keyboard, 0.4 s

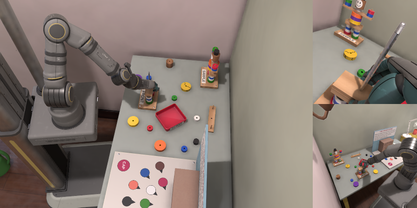R -41 1104 847, 4 93 37, 99 -1 -10, 31, tips 14 17 104, 17 61 105, 3 61 105. Base. Camera 1961, -1 83 56, 100 1 0

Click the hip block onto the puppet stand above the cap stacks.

> f5 x15
